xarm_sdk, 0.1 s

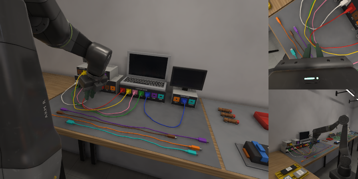R 434 248 84, 9 43 -90, 98 -19 1, 17. Base. Camera 27 -227 392, 79 46 -40, 53 -85 6
arm.set_servo_cartesian([434.4, 248.3, 83.7, 179.7, -25.7, 79.4])
arm.set_gripper_position(129)
base.move(0.0, 0.0, 0.0)

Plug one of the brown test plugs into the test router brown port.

arm.set_servo_cartesian([404.1, 275.5, 82.8, 179.9, -25.9, 88.3])
base.move(0.2, 0.0, 0.0)
